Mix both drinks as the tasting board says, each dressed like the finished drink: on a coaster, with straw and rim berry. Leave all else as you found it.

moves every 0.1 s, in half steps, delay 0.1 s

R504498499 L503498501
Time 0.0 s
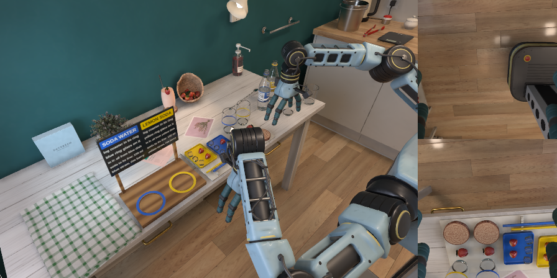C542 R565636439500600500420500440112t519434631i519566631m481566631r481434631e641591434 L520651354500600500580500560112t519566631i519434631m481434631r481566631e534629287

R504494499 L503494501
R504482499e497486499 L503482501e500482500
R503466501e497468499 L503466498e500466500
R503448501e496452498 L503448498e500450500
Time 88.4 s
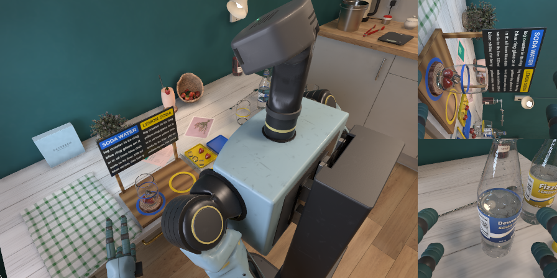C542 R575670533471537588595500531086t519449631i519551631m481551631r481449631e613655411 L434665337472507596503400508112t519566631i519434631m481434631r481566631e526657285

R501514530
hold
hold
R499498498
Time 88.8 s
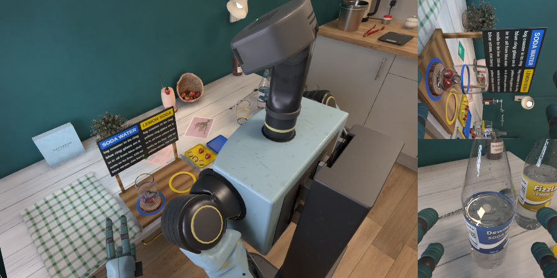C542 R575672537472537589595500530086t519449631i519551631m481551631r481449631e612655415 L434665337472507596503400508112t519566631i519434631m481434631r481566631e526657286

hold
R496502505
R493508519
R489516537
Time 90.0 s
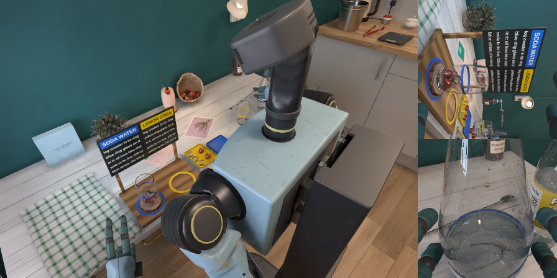C542 R571679553473537589596500530086t519449631i519551631m481551631r481449631e605652430 L434665337472507596503400508112t519566631i519434631m481434631r481566631e526657286

hold
Rt500509500i500490500m500491500r500510500
Rt500512500i500488500m500488500r500512500
Rt500512500i500488500m500488500r500512500
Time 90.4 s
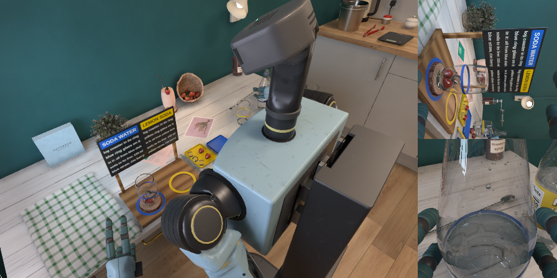C542 R571679553473537589596500530073t519456631i519545631m481545631r481456631e604652431 L434665337472507596503400508112t519566631i519434631m481434631r481566631e526657286

Rt500512500i500488500m500489500r500512500
Rt500512500i500488500m500488500r500512500
Rt500511500i500488500m500488500r500512500
Rt500501499i500497499m500497499r500504499
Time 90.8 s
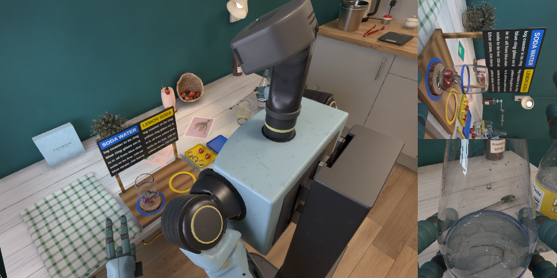C542 R571679553473537589596500530049t519468631i519533631m481535631r481465631e604652431 L434665337472507596503400508112t519566631i519434631m481434631r481566631e526657286

Rt500505499i500490498m500487498r500513498
Rt500511497i500482496m500478495r500522495
Rt500513497i500480495m500476494r500524494
Rt500511497i500483496
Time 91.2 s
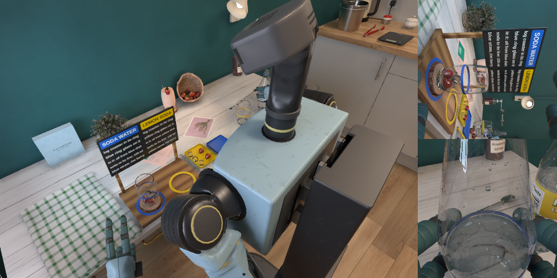C542 R571679553473537589596500530043t519471630i519529631m481533631r481467631e604652431 L434665337472507596503400508112t519566631i519434631m481434631r481566631e526657286

hold
Rt500509498
hold
hold
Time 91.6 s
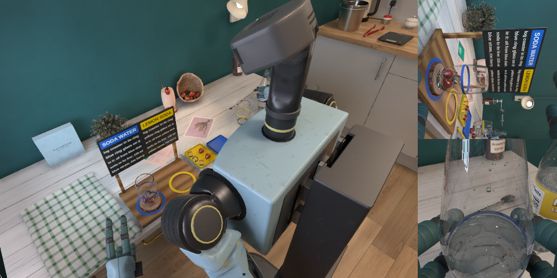C542 R571679553473537589596500530040t519472630i519528630m481532631r481468631e604652431 L434665337472507596503400508112t519566631i519434631m481434631r481566631e526657286

hold
hold
R497498495
R497496495
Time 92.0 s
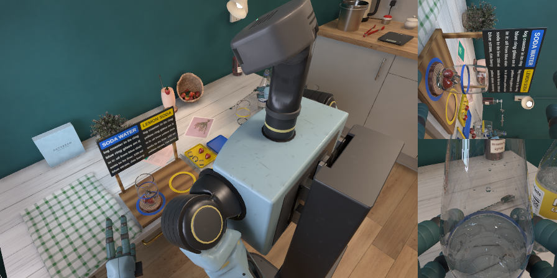C542 R571679553473537589596500530040t519472630i519528630m481532631r481468631e604652431 L434665337472507596503400508112t519566631i519434631m481434631r481566631e526657286

hold
hold
R499494496
R498472494
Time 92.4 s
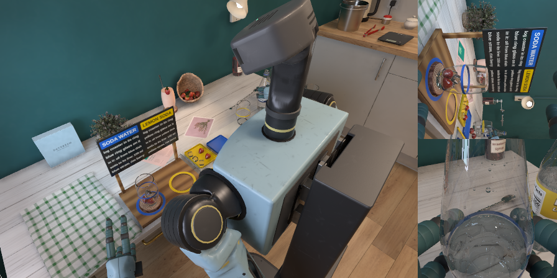C542 R570679553473537589596500530040t519472630i519528630m481532631r481468631e604652430 L434665338472507596503400508112t519566631i519434631m481434631r481566631e526657286

R495450486499498498500
R489436459492494496500
R478440425486488490500
R469458390479480487500
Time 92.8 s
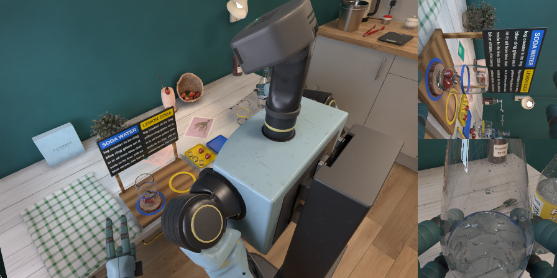C542 R569672549472540587595499531039t519472630i519528630m481532631r481468631e606652429 L434665338472507596503400508112t519566631i519434631m481434631r481566631e526657285

R462474369475476485500e553488442
R458486357472474483500e549486440
R457490355473474482500
R453492356473476482500
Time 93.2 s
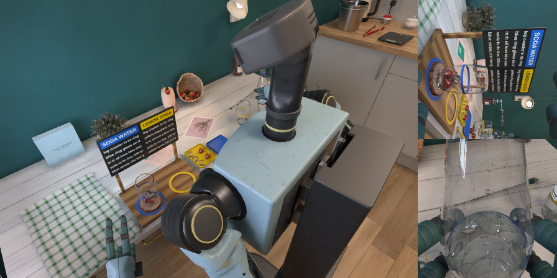C542 R563668527465554576590496544039t519472630i519528630m481532631r481468631e615650419 L434665337472507596503400508112t519566631i519434631m481434631r481566631e526657286

R448492356474476484500
R444494357477478487500
R441492359476478490500
R441494366478470496500
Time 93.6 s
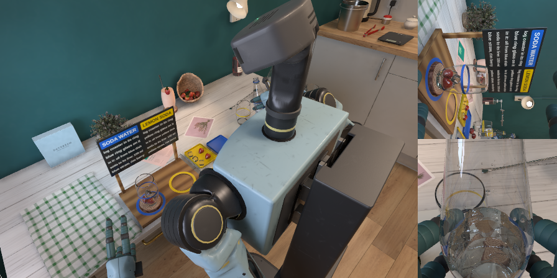C542 R554668503462568563583495556039t519472630i519527630m481532631r481468631e621648410 L434665337472507596503400508112t519566631i519434631m481434631r481566631e526657286

R439494375475462502500
R429496381474456508500
R417494385473454511500
R403494392475454512500
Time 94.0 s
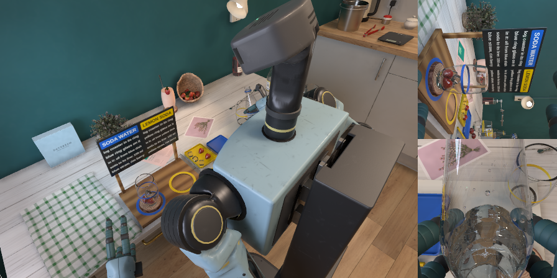C542 R543667481450574544569505572039t519472630i519527630m481531631r481468631e624645406 L434665337472507596503400508112t519566631i519434631m481434631r481566631e526657286

R393494399475454512500
R388494402475456510500
R386494403475458510500e471502578
R388494399478462510500e463504578
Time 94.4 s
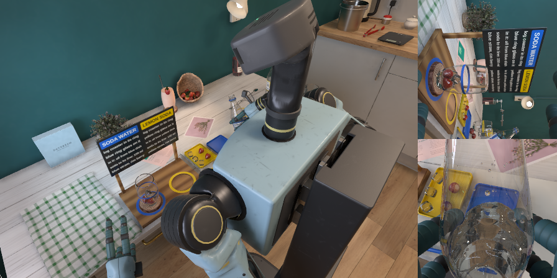C542 R524666463437575519548519585039t519472630i519527630m481532631r481468631e623644413 L434665337472507596503400508112t519566631i519434631m481434631r481566631e526657286

R392494394480464509500e454508575
R398494388481466508500e448510569
R403494385483468507500e438518559
R409494380484470508500e431528544
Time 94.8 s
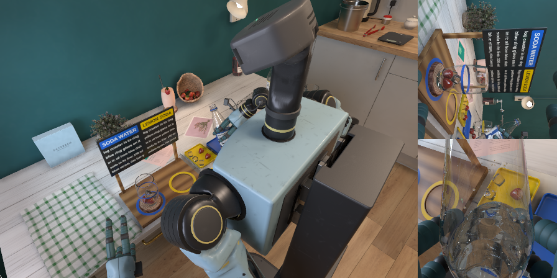C542 R506666445431573497529531591039t519472630i519527630m481532631r481468631e616646426 L434665337472507596503400508112t519566631i519434631m481434631r481566631e526657286

R416494373484472508500e425540529
R425494367484472508500e423548511
R434494364483472507500e421550498
R445494358483470507500e427548485
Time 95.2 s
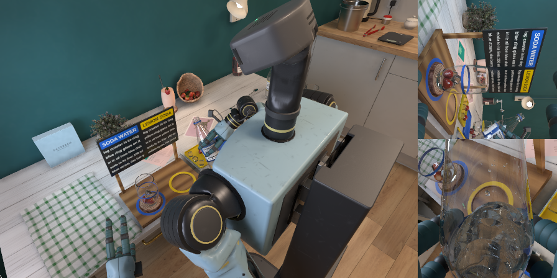C542 R491666423430569479512540591039t519472630i519527630m481532631r481468631e603652432 L434666337472507596503400508112t519566631i519434631m481434631r481566631e526657286

R454496354483470507500e433546476
R467496351483470507500e441542467
R477496349481470508500e450538462
R486494348481468508500e455534458
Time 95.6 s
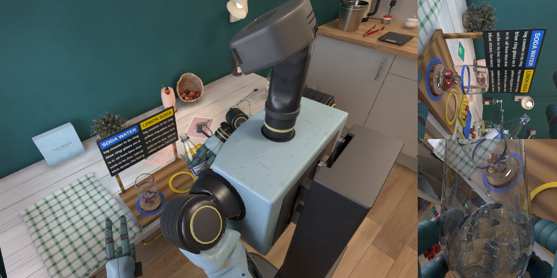C542 R484665399433563462495548587039t519472630i519527630m481532631r481468631e591660428 L434666337472507596503400508112t519566631i519434631m481434631r481566631e526656286

R485494350480466509500e449532457
R468494357480464509500e430532458
R449498368478464507500e411528459
R438504402474472498500
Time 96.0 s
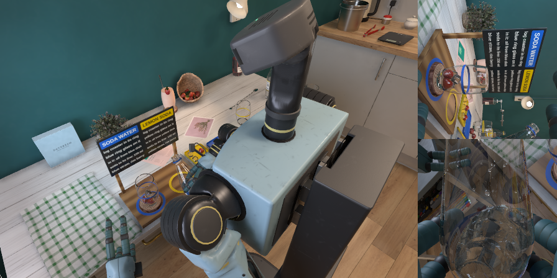C542 R479665373439555443476557579039t519472630i519527630m481532631r481468631e583666421 L434665337472507596503400508112t519566631i519434631m481434631r481566631e526657286

R440514439470480484500
R449524482468490471500
R458528509466496465500
R466524521466498460500
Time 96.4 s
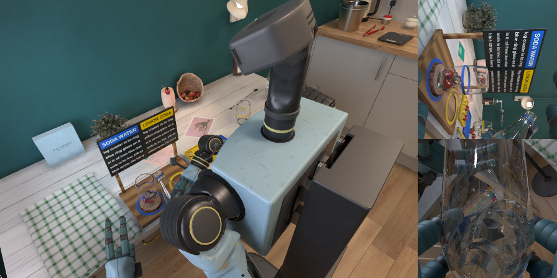C542 R469668363451549428475571565039t519472630i519527630m481532631r481468631e568668416 L434666337472507596503400508112t519566631i519434631m481434631r481566631e526657286

R472516524466500460500
R476506521467500459500e455496494
R481502518471502461500t500508499i500486497r500522494
R486498512476500468500
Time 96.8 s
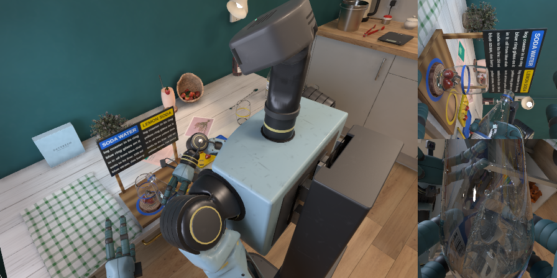C542 R464670367463543418493587549039t519472630i519527630m481532631r481468631e560667416 L434666337472507596503400508112t519566631i519434631m481434631r481566631e526657286

R491496508482500476500
R496496505
R499496503496502493500
Rt500514496i500479494m500475493r500526493
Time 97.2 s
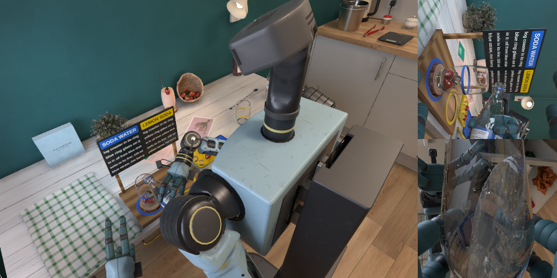C542 R463670368468539414505592540039t519472630i519528630m481532631r481469631e554667415 L434666337472507596503400508112t519566631i519434631m481434631r481566631e526657286

hold
hold
hold
hold
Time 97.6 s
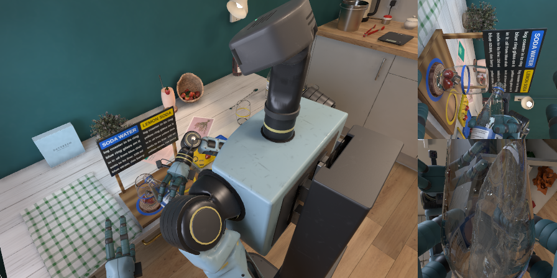C542 R463670368468539414506592540038t519474629i519527630m481532631r481469631e555667415 L434666337472507596503400508112t519566631i519434631m481434631r481566631e526657286

R506500501
R507500503
hold
hold
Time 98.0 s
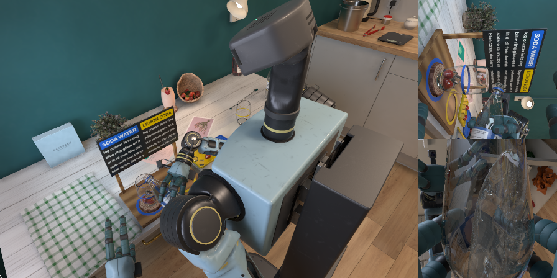C542 R463670368468539414506592540038t519474629i519527630m481532631r481470631e555667415 L434666337472507596503400508112t519566631i519434631m481434631r481566631e526657286

hold
hold
hold
hold
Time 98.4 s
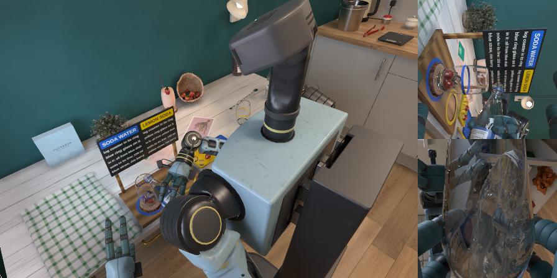C542 R463670368468539414506592540038t519474629i519527630m481532631r481470631e555667415 L434666337472507596503400508112t519566631i519434631m481434631r481566631e526657286

hold
hold
R503496498498496497500
R504494495496494493500
